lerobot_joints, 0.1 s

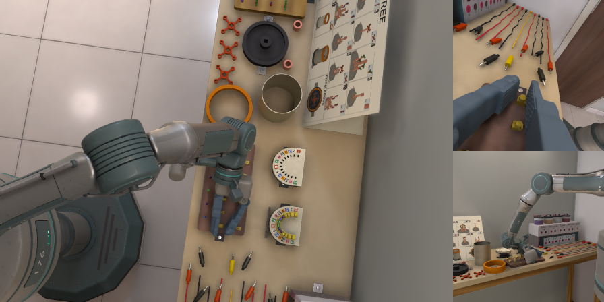R joints -31 80 70 132 -81 150, 558 106 34, -5 -89 -46, -100 1 8, 16. Torso joints 381. Base. Camera 559 135 1301, 0 13 -99, 99 13 1
{"j1.pos": -31.1, "j2.pos": 80.3, "j3.pos": 69.9, "j4.pos": 132.0, "j5.pos": -81.1, "j6.pos": 150.4, "grip.pos": 17, "t1.pos": 380.5, "forward.pos": 0.0, "left.pos": 0.0, "turn_left.pos": 0.0}

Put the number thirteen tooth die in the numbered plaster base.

{"j1.pos": -31.0, "j2.pos": 80.4, "j3.pos": 69.9, "j4.pos": 132.0, "j5.pos": -80.9, "j6.pos": 150.4, "grip.pos": 11, "t1.pos": 380.4, "forward.pos": 0.0, "left.pos": -0.2, "turn_left.pos": 0.0}
